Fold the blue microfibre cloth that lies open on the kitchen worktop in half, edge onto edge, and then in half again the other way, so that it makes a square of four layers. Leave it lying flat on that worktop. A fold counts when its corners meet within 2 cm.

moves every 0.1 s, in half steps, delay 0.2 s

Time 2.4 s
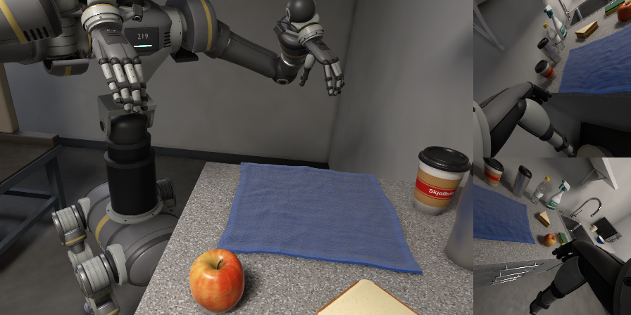C526 R457546395500600500561500420081t513490603i518589604m503590605r489590602l476588586e376529379 L555555466500600500439500579081t513510603i518411604m503411605r489410602l476412586e545562545

hold
R501508498e505512497 L501508498
R503526497502500501500e514538486 L503526497502500501500e508502512
R505546494503500503500e524560476 L504546495503500503500e513508518
R505556494503500503500e527570470 L504556495e512520517
R506568492505500504500e525576472 L503556497502500501500e507532513
R509574489506500505500e521572474 L499546502e507534508
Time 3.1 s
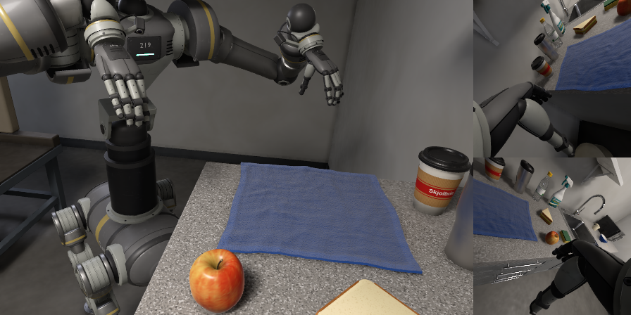C526 R458554394499600502560502420081t513490603i518589604m503590605r489590602l476588586e378536376 L556563465499600502439498579081t513510603i518411604m503411605r489410602l476412586e546563547

R514580483509500508500e520570475 L499538502e507540501
R513582480512500510500e519568477 L499532502498500499500e507546495
R513572484511500509500e519562477 L497524503e508544493
R506542492506500505500e519544477 L496508505497500497500e511530493
R501514498502500501500 L496496505e507510498
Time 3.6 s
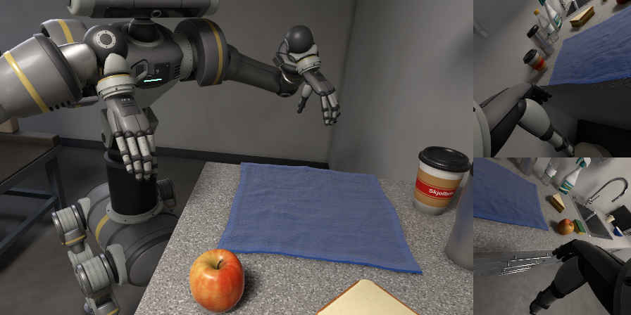C526 R461575390492599511560513421081t513490603i518589604m503590605r489590602l476588586e384556369 L556575465499600501439498579081t513510603i518411604m503411605r489410602l476412586e548574549

Le502500501
hold
hold
hold
R517502498500504500500t500503501i500497501m500497500r500497500l500498501e518492494 L504504473500504500500t500497501i500503501m500503500r500504500l500502501
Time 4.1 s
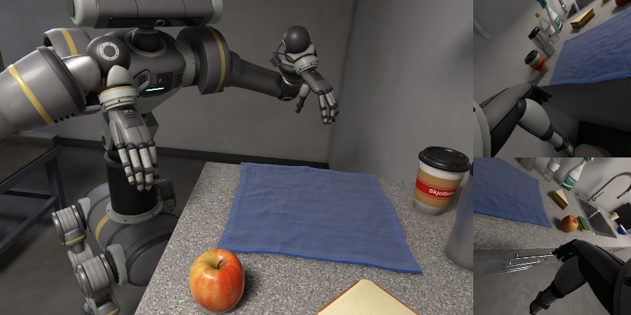C526 R461578390491599512560515421081t513490603i518589604m503590605r489590602l476588586e387561366 L555574466500600500439500579081t513510603i518411604m503411605r489410602l476412586e550577548

R533500501498506499500t500507501i500493501m500493500r500493500l500495503e534482489 L506504451500508500500t500494501i500507501m500507500r500507500l500505503
R535502498498506499500t500510501i500491501m500490500r500491500l500493504e535482492 L510506449500506500500t500491501i500509501m500510500r500509500l500507504
R528502500500506500500t500510500i500490500m500489500r500490500l500493503e528484494 L508506455500506500500t500489500i500510500m500511500r500510500l500507503e514396511
R523500500500506500500t500510500i500490500m500489500r500490500l501492503e527484496 L508502465t500489500i500510500m500511500r500510500l500508503e501352521
R524502499498506499500t500510500i500490500m500490500r500489500l501492502e527486496 L508502468497504500500t500489500i500510500m500510500r500511500l500508502e487320513
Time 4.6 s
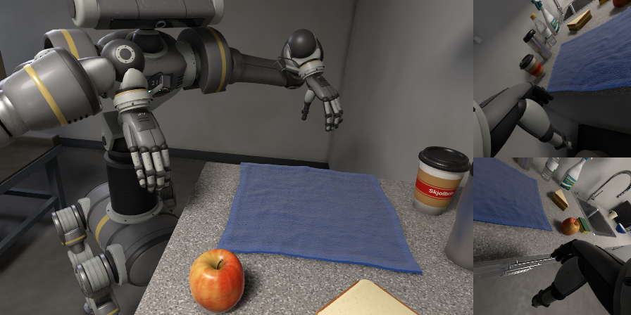C526 R467579389492599512557514419070t513498605i518580606m503581605r490581602l476582589e392559364 L557576456500600501443500582070t513502605i518420606m503419605r490419602l476418589e553566548

R525502497498506499500t500511500i500490500m500490500r500489500l500491501e525486497 L507506459499506502500t500489500i500510500m500510500r500511500l500509501e487340484
R537502499497508500500t500511500i500490500m500489500r500489500l500490501e538476497 L510506439500510500500t500489500i500510500m500511500r500511500l500510501e494360444
R554504500497514500500t500504500i500498500m500499500r500494500e554464497 L512508415500514500500t500495500i500502500m500501500r500505500e507388408
R565506499498516499500t500498500i500499500m500499500r500498500l500497500e562456499 L513512400499516502500t500502500i500501500m500501500l500503500e515422392
R568506496498518499500t500500499i500497500m500497500r500498500l500499500e563452502 L516514397499518502500t500501500i500503500m500503500r500502500l500502500e515450392
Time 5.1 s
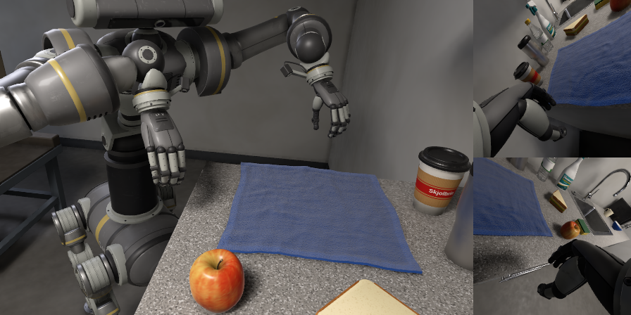C526 R476579389493599510551513415038t513514605i518564606m503564605r490564602l477567592e400554363 L559576444501600501449500586037t513486605i518436606m503436605r490436602l477433592e552524545

R567504497496518499500t500504500m500495500l500497500e565450506 L516510400497520500500t500496500m500505500r500503500l500503500
R564504500496518499500i500497500r500498500e565450511 L515510399497520500500t501486498i500507499m500503499
R565508499496522499500t500507499i500495499m500498499e567450515 L515512399498522499500t500499500i500501500m500501500r500501500l500499500
R565512496496524499500t499500500i500499500m500499500l500501500e569458520 L516514400500524500500t500501500m500501500l500501500
R565512499494526498500t499500500i500501500l500500499e571466524 L518516401500526500500l500501500
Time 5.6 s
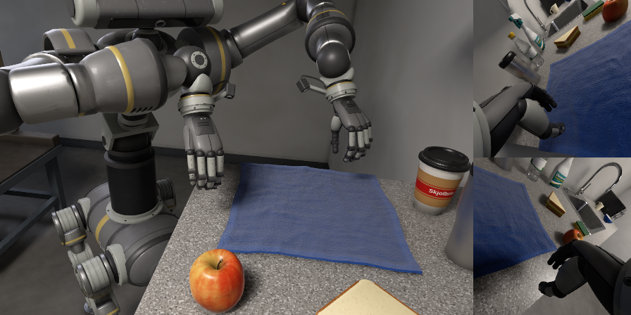C526 R494581389495599509535510407032t513517605i518561606m503561605r490562602l477563592e418541364 L563580416500600501465499593026t513479604i518441605m503439605r490439602l477437592e555510515

R564514500494528498500t500499500e573472531 L517518403498530499500
R560518499494532498500i500501500l500499500e572480532 L515522412497532500500
R551520500494534498500e566484533 L514524422499532502500
R538522500494532498500e556494530 L512524440500532500500
R527520499494528498500e544506522 L505520458498530499500
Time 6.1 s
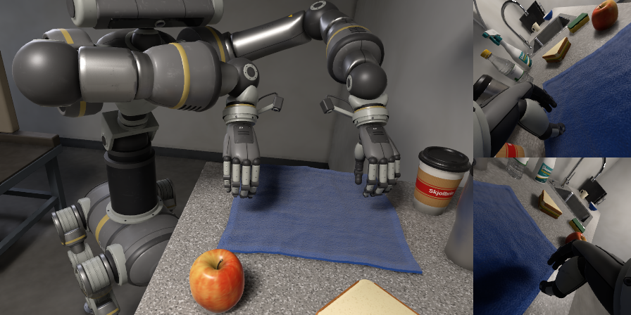C526 R511585388498600504508505400030t512518604i518561605m503560605r490561602l477563592e438532372 L567585390499600500491499600030t513482604i518439606m504440605r490439602l477437592e559518490

R514520501496520499500e530512514 L502520476498522499500
R510522500497512500500 L503524487498514499500
R506518499498506499500 L503516493
L501506498500502500500
hold
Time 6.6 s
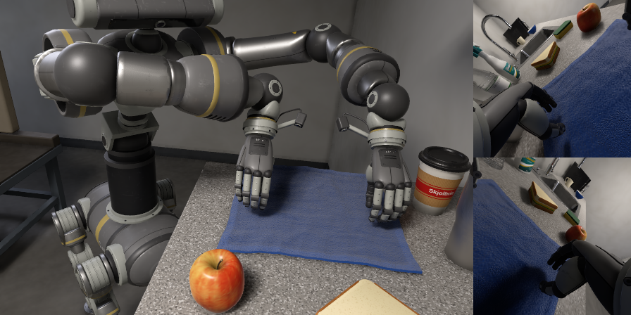C526 R517591388499600501488501401030t512518604i518561605m503560605r490561602l477562592e449533377 L569591382500600500512500599030t513482604i518439606m504440605r490439602l477437592e560531480

hold
hold
hold
R499516502 L497514500
R499532502499500502500 L497530500
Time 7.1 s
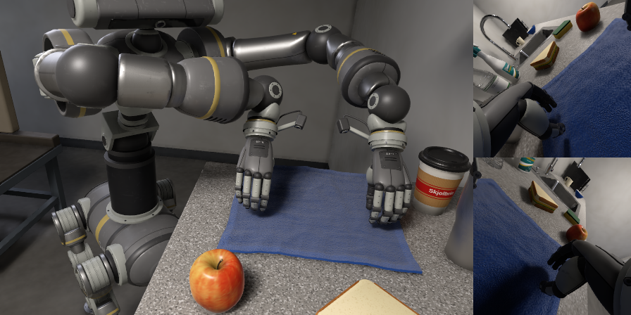C526 R517591388500600501488501401030t512518604i518561605m503560605r490561602l477562592e449534377 L569591382500600500512500599030t513482604i518439606m504440605r490439602l477437592e560531479

R499532502 L499532502
R500520500 L500520500
R499508502
R500508500t500500501
Rm500501500
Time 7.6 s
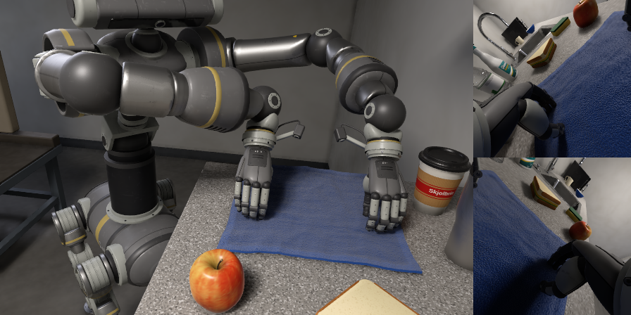C526 R517596388500600500488500401030t513518604i518561605m503560605r490561602l477562592e450536377 L568596382500600500512500599030t513482604i518439606m503440605r490439602l477437592e560533479

L500508500501500498500m500499501
hold
Ri500499500 Li500501500
R498508499
R489506494500502500500 L489506494t499499500
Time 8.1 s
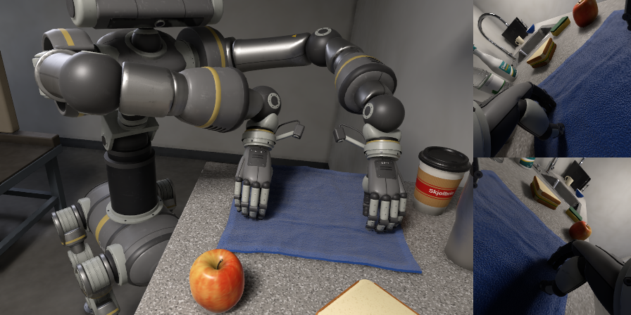C526 R517596388500600500488500401030t513518605i518561605m503560605r490561602l477562592e450536377 L568596382501600500512500599030t513482604i518439605m503440605r490439602l477437592e560533479

R478504490m500501501 L477504487502502501500m500498500
R461504484500504500500e470482486 L461504479502504501500i500499500
R454504481e464470487 L452504474500504500500
R457506483502504501500i500501500e466478488 L458504479500504500500t501500501
R469502488t498500499 L470502483i501498500m500498501e497508487
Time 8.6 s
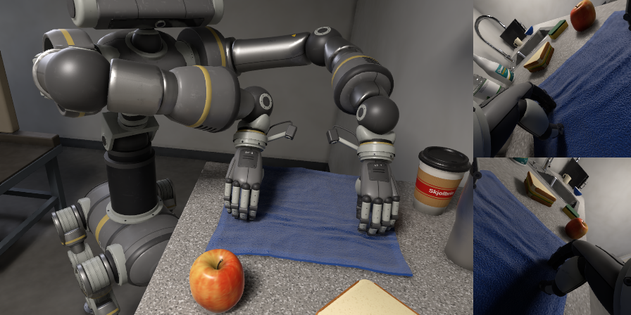C526 R512596386500600500486500401030t513518605i518560605m504560605r490561602l477562592e446535375 L564596379500600500513500599029t512482604i517441605m503440605r490439602l477437592e559532476

R482490493 L483490492e501508498
R494476501 L494474501t501500500
R501456518e505454517 L502454517
R501448540t501500500e513438528 L508448538500500500500i499501500m500501500
R506458566e527436540 L517460565
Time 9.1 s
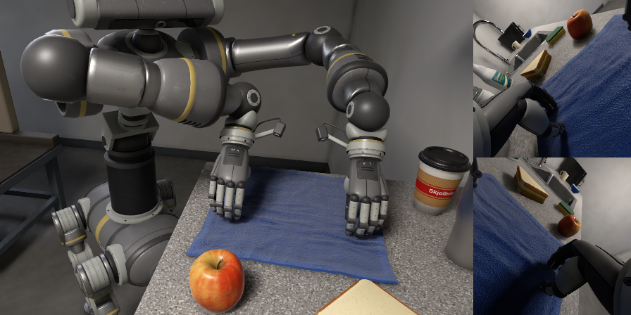C526 R506593384500600501484501401030t512518604i518560605m504561606r490561602l477562592e440530373 L557592376500600500515500599031t513482605i518439605m503438606r490439602l477437592e558532474

R505476586m500500499e540454543 L523476583
R506488595e549476542 L526490593
R508494596 L524494594
R505500599500500500500 L523500596
R506506597 L523506593
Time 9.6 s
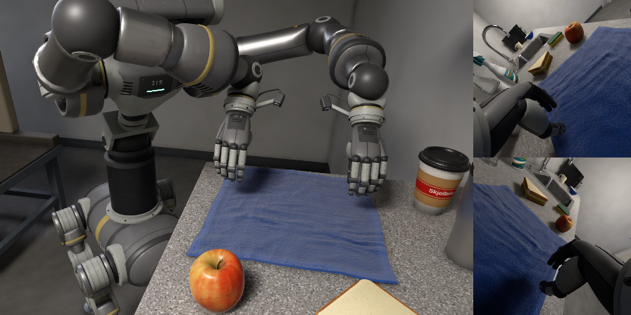C526 R507584405500600500484500401031t513518604i518560605m504561605r490561602l477562592e449517383 L562584396500600500515500599030t513482605i517440605m503439606r490439602l477437592e562527493

R507512587e554528535 L522512584
R505514573e549550522 L518514571
R503518554e537542517 L513518551
R504520534 L509522533
R502512517 L505512517
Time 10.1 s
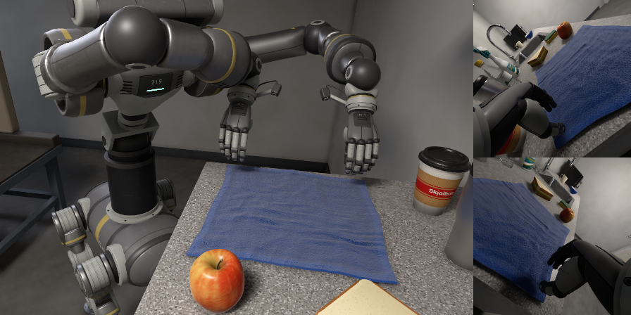C526 R508586429500600500484500401031t513518604i518560605m504561605r490561602l477562592e463522393 L568586419500600500515500599030t513482605i517440605m504439606r490439602l477437592e564531517

R499506504
hold
hold
R500500500
L500500500
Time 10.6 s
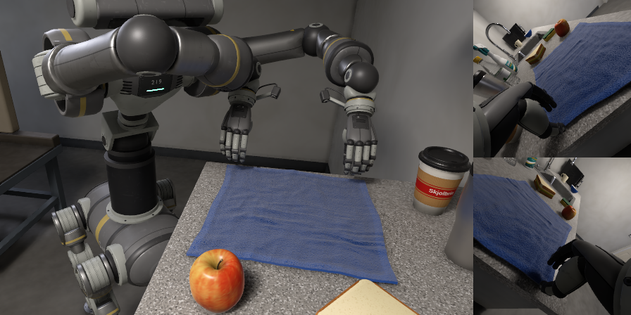C526 R509589432500600500484500401031t513518604i518560605m504561605r490561602l477562592e466525395 L569589422500600500515500599030t513482605i517440605m503439606r490439602l477437592e563533521

R502514501 L503514500
R507538501e514542498 L508538499
R509546502e515558494 L510546498
R506534499e511540499 L507536498
R500516500 L500516500
hold
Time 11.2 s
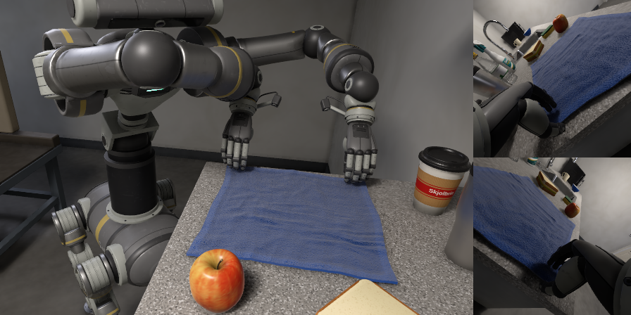C526 R510595432499600500484500401031t513518604i518560605m504561605r490561602l477562592e468532395 L570595422500600500515500599030t513482605i517440605m503439606r490439602l477437592e564535520

Rm500500501 L502508501
hold
Li501499500
Rt500503501i500498501m500498501r500496500l500497500 Lt500495499i500502500m500503500r500504500l500503500
Rt500504500i500496500m500496500r500495500l500495500 Lt500493499i500504500m500505500r500505500l500504500
Rt500504500i500495500m500496500r500495500l500495500 Lr500505500l500504500
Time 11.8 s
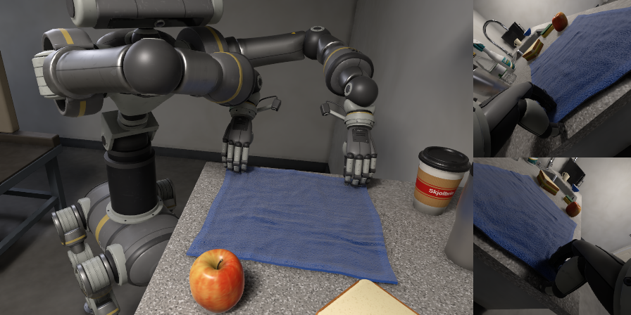C526 R510596432500600500484500401030t513518604i518560605m504560605r490561602l477562592e469533395 L570596422500600499515501599030t513482605i517440605m504439605r490439602l477437592e564536520

Rt500505500i500494500m500496500r500495500l500495500 Lt500496500i500504500m500504500r500505500l500505500
Rm500496500r500495500l500495500 L500506503i500504500m500504500r500505500l500505500
Rt500504500i500495500m500496501r500495500l500495500 Lt500497500i500504500m500504500r500505500l500506500
Rt500504500i500494500m500496501r500495500l500495500 Lt500496500i500504500m500504500r500505500l500506500
Rt500505500i500494500m500496501r500494500l500495500 Li500504500m500504500r500505500l500506500
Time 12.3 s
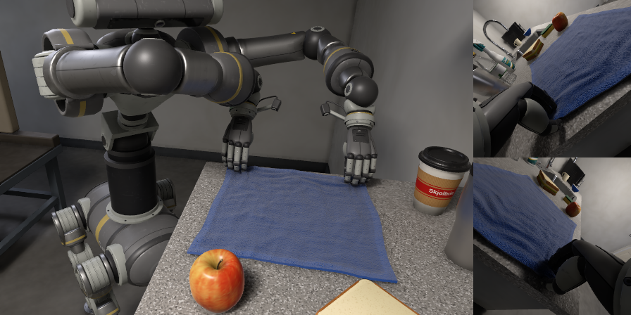C526 R510596432500600499484499401019t513524605i518555606m504555605r490554602l477555592e469533395 L570596422500600499515501599017t513475604i517445605m504445605r490447602l477444592e564536520

Rt500505500i500494500m500495500r500494500l500494500 Lt500496500i500504500r500505500l500506500
Rt500505500i500494500m500495500r500494500l500494500 Lt500496500i500504500m500504501r500505500l500506500
Rt500505500i500494500m500495500r500494500l501494500 Lt500496500i500504500r500505500l500506500
Rt500505500i500493499m500496500r500494500l501494500 Lt500496500i500504500m500504500r500506500l500506500
Rt500507499i500498499m500495500r500495499 Lt500495500i500505500m500505500r500506500
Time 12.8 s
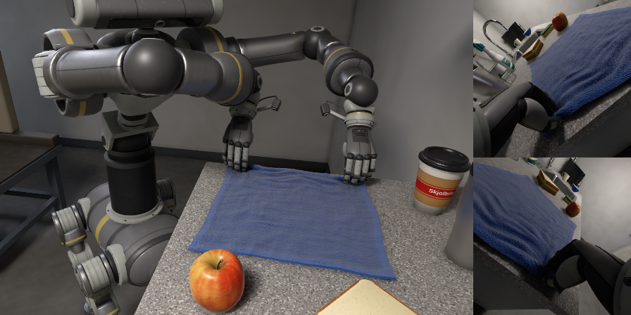C526 R510596432500600499484499401005t513530605i518547606m504548605r490545603l476546592e469533394 L570596422500600499515501599006t513470604i517451605m504451605r490454602l477454592e564536520

Rt500508499m500495500 Lt500494500i500505500
Rt500504499i500499499m500495500 Lt500492499i500506499m500505500
Rt500512496i500491497m500497498 Lt500496498i500507498m500501499
Rt502526490i499484494m500494497 Lt500488496m500503498
Rt504537482i497479490m500491495 Lt502475490i499513495m500507496
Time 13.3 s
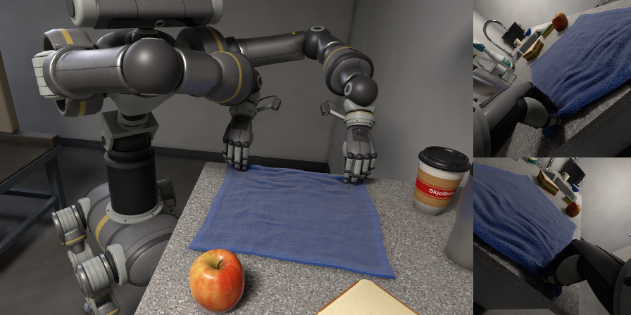C526 R510596432500600500484500401001t513530606i518545606m504543606r489538602l477540592e469533394 L570596422500600499515501599002t513469606i517454606m504454606r489462603l477459592e564536520

Rt505539479i498477489m501490495 Lt504464482i498518491m500510495
Lt505461479i498521490m501510495
R501498496m501491495 L500500497m501510495
R500482490 L499484492
R498462478 L498462478
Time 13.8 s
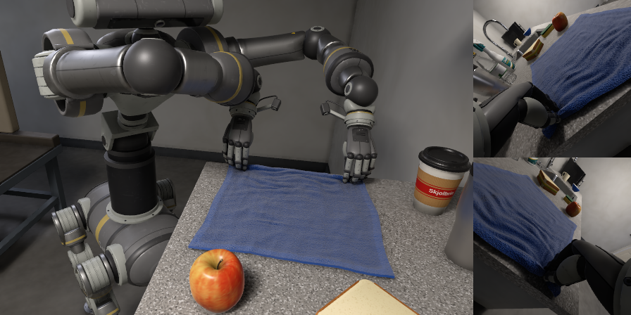C526 R510596432500600500484500401000t513532606i518544606m506542605r489538602l477540592e469533394 L570596422500600499515501599000t514467606i519454606m503456605r490462602l477460592e564536520

R494444467 L495442465
R491440460 L491440460
R494450457e463452483 L494450457
R496466466e469452493 L498468468
R497484485e484472500 L498484486
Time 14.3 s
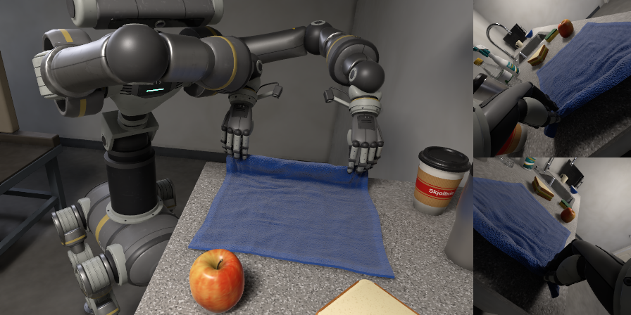C526 R509585425500600500484500401000t512532606i518543606m504542605r489538602l477540592e463527390 L569585415500600500515500599000t513466606i518454606m503456605r490462602l477460592e564531514

L498496499
hold
R501504498
L500502500
L500500500
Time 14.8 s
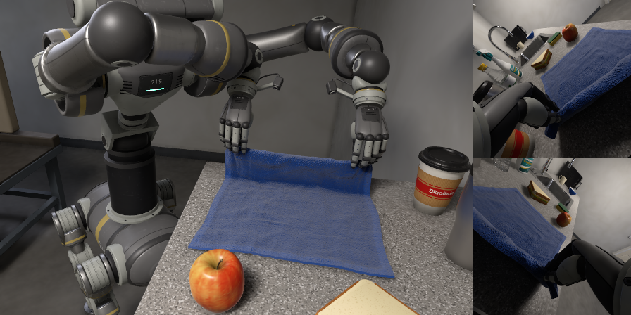C526 R508581421500600500484500401000t512532606i518543606m504542605r489538602l477540592e458520389 L568581411500600500515500599000t513466606i518454606m503456605r490462602l477460592e563528510

L500502500500502500500
R502504501 L502504501
R503514518e515494517 L503514518
R506524541e529498528 L506526541
R508530560e541510538 L508532560
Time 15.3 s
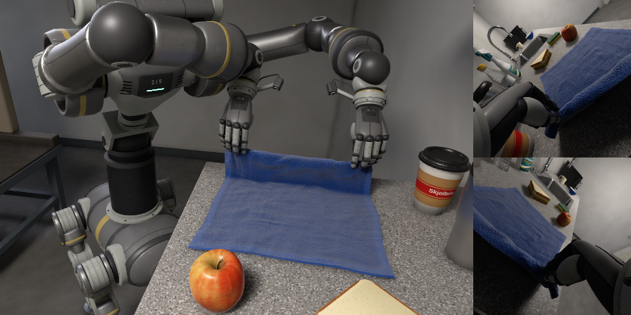C526 R508581421500600500484500401000t512532606i518543606m504542605r489538602l477540592e459520389 L568581411500600500516500599000t513466606i518454606m503456605r490462602l477460592e564528510

R509532572 L509532572
R509526579 L509526579
R510518580 L510518580
R510508570 L509508569
R507500555 L506500553
